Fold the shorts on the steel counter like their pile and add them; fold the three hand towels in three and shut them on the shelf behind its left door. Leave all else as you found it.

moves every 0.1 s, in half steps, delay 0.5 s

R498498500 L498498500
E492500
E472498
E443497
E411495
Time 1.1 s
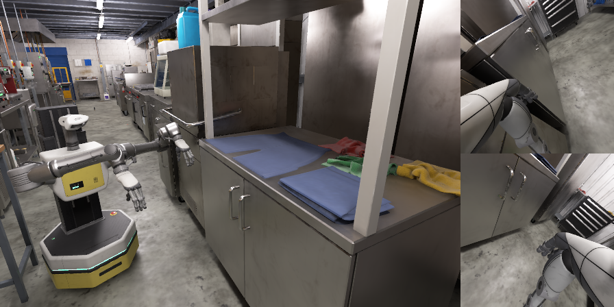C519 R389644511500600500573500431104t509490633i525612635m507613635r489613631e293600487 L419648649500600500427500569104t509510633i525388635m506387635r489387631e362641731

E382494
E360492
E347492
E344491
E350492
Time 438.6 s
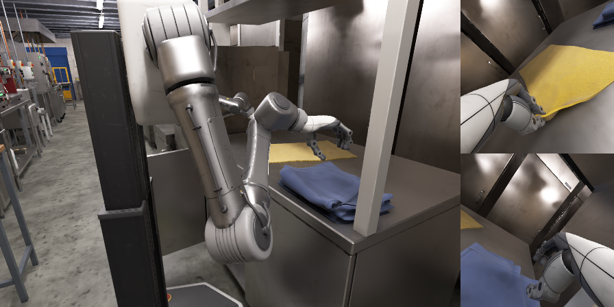C519 R572560432546588510586453519049t513519634i525583635m506583635r489584631e501573352 L540593584503600500400503498000t517457634i526447635m509446636r489449631e428520584

L538496471500504498500t505464482 B490509508
L541498469t505464482 B490510509
L541496470500504500500t505464482 B490510509
L542498468500504500500t505464482 B489511509
L544496467500504498500t505464482 B488511510
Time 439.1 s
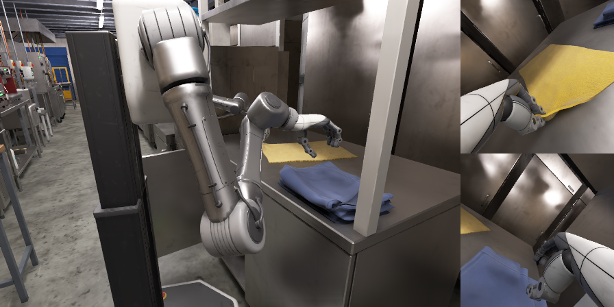C519 R567560439545588511586453522049t513519634i525583635m506583635r489584631e498573357 L540593584503600500400503498000t517457634i526447635m509446636r489449631e427525587

L543496467500504498500t505464482 B489511510
L545496466500504500500t505464482 B488511510
L546498462500504500500t505464482 B488512510
L546496464500504500500t505464482 B488512511
L546496465500504500500t505464482 B488512511
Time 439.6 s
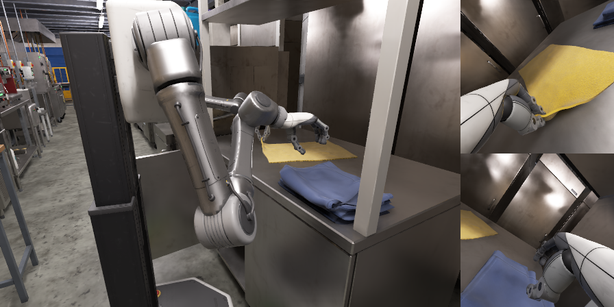C519 R561560447545588513585453524049t513519634i525583635m506583635r489584631e494573363 L541593584503600500400503498000t517457634i526447635m509446636r489449631e427532590

L549498464501506498500t505464482 B487512510
L548498463t505464482 B487512510
L548496462500504500500t505464482 B488512511
L549496462500504500500t505464482 B488512511
L549498463500504500500t505464482 B487512511
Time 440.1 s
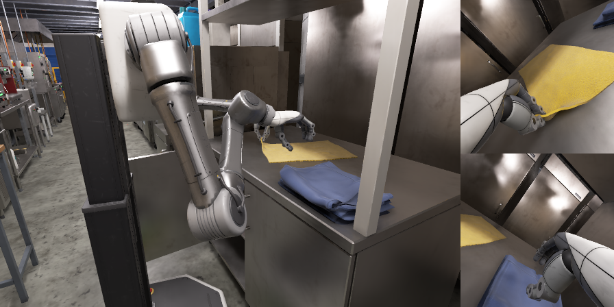C519 R553560457545588515584453528049t513519634i525583635m506583635r489584631e490573370 L540593584503600500400503497000t517457634i526447635m509446636r489449631e426538592

L549498463501504498500t505464482 B487512511
L548494463501506498500t505464482 B488512511
L548496463t505464482 B488512511
L548498464500504500500t505464482 B488512510
L547498463500504500500t505464482 B487512510
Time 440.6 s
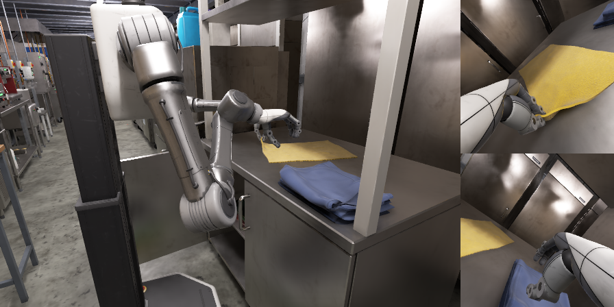C519 R544560466544588516583453531049t513519634i525583635m506583635r489584631e485573377 L540593584503600500400503497000t517457634i526447635m509446636r489449631e426542593

L546496466501504498500t505464482 B488512510
L545496465501504498500t505464482 B488512510
L545496466500504500500t505464482 B488511510
L543498467500504500500t505464482 B489511510
L541496467501504498500t505464482 B490510510
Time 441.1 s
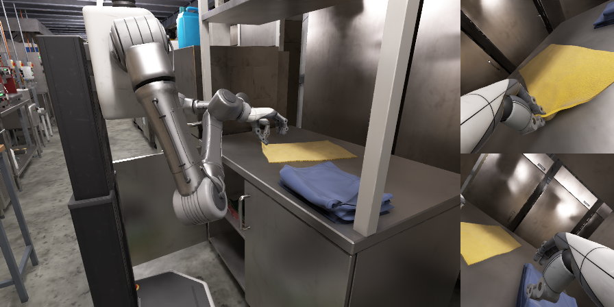C519 R535560475543588518581453534049t513519634i525583635m506583635r489584631e479573384 L540593584503600500400503497000t517457634i526447635m509446636r489449631e426545593

L541498469503504499500t505464482 B489510509
L538498470502504501500t505464482 B489510509
L538494471501504498500t505464482 B490510508
L536496472501504498500t505464482 B491509508
L536498472t505464482 B491509508
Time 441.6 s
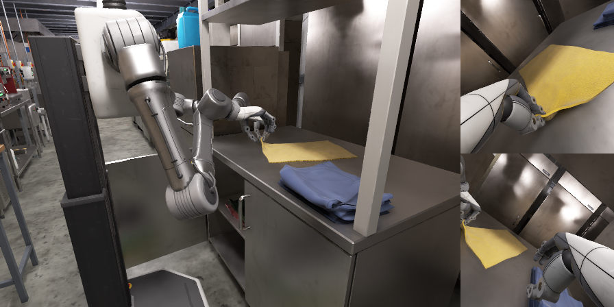C519 R526560484543588520580453537049t513519634i525583635m506583635r489584631e474573390 L540593584503600499400503497000t517457634i526447635m509446636r489449631e426547592

L535498474500502500500t505464482 B491509508
L531498475500504500500t505464482 B492508507
L528496478t505464482 B492507507
L525498479501502498500t505464482 B493507506
L525496481501502498500t505464482e529490489 B493507505
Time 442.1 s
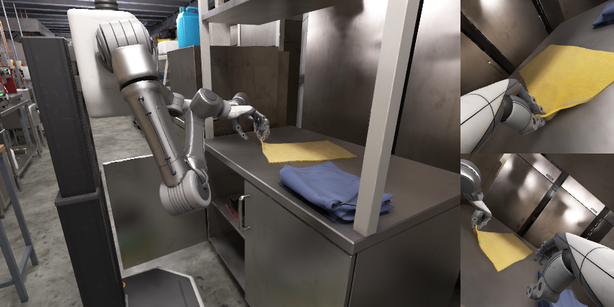C519 R518560491542588521579453540049t513519634i525583635m506583635r489584631e469573395 L540593583503600500400503498000t517457634i526447635m509446636r489449631e425546590

L524496483500502500500t505464482 B494506505
L521498484500502500500t505464482 B494505505
L519498485t505464482 B495505505
L517498484500502500500t505464482 B495505504
L512496488t505464482 B496504503
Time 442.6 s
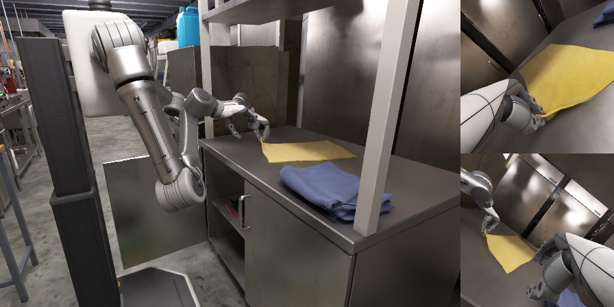C519 R511560496541588522578453542049t513519634i525583635m506583635r489584631e465573400 L540593584503600500400503497000t517457634i526447635m509446636r489449631e425546589

L512496490501502498500t505464482 B497503503
L509498491t505464482 B498503503
L508500493t505464482 B498502502
L504498496t505464482 B498502501
L500496496t505464482
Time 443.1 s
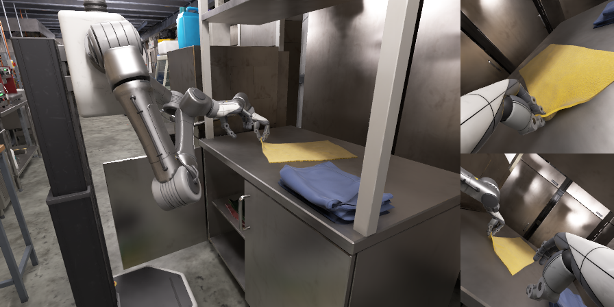C519 R507560499541588523577453544049t513519634i525583635m506583635r489584631e462573402 L540593584503600500400503497000t517457634i526447635m509446636r489449631e425544588

Lt505464482
Lt505464482
Lt505464482
Lt505464482
L498498499t505464482
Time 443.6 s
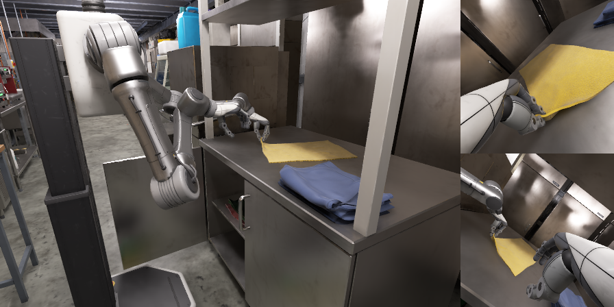C519 R505560501541588523577453544049t513519634i525583635m506583635r489584631e461573404 L540593584503600500400503497000t517457634i526447635m509446636r489449631e425543587

L498498499t505464482
Lt505464482
Lt505464482
Lt505464482
Lt505464482
Lt505464482
R498492499 L498500499t505464482
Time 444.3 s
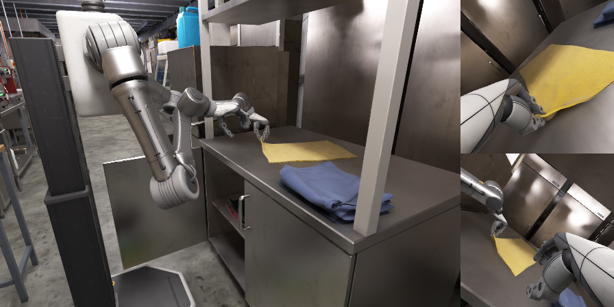C519 R505560501541588524576453544049t513519634i525583635m506583635r489584631e460573404 L540593584504600501400504497000t517457634i526447635m509446636r489449631e425543587

R498484499e502484501 Lt505464482e504488493
R498474499e501472498 Lt505464482e504480488
R496468498e501464498 Lt505464482e505474487
R496466498e502464501 Lt505464482e505474485
R498466499e502464501 Lt505464482e505474485
R498468499e502468501 L498498499t505464482e506476488
R498474499e502474501 L498496499t505464482e505480489
R498482499e502482501 Lt505464482e506486492
